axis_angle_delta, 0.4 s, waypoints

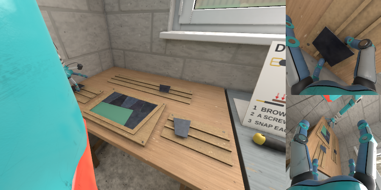R 335 -90 206, -35 93 -7, 89 36 27, 126, tips 0 -73 123, 72 0 123, 0 72 123, -72 0 123. L 119 704 14, 17 7 -98, 42 -91 1, 71, tips 0 42 123, 96 0 108, 0 -42 123, -96 0 108. Base. Head 54 34. Camera 128 71 313, 49 67 -57, 81 -59 0

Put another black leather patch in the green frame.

right position: 0.0 0.0 0.0
left position: 0.0 0.0 0.0; gripper: 6.1; thumb: 0.0 -0.5 0.0; index: 0.0 0.0 0.0; middle: 0.0 0.5 0.0; ring: 0.1 0.0 0.1
base: 0.0 0.0 0.0
